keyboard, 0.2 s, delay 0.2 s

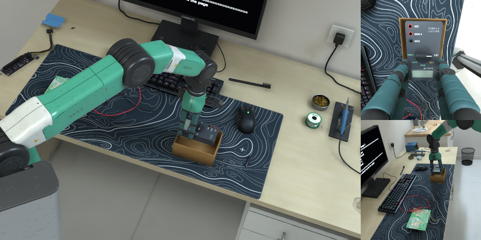R 191 1467 1276, -2 100 -2, -27 -2 -96, 60, tips 18 -33 158, 18 43 157, -18 41 157, -18 -34 158. Camera 1581, 8 75 66, 99 -11 0

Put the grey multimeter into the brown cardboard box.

> x15
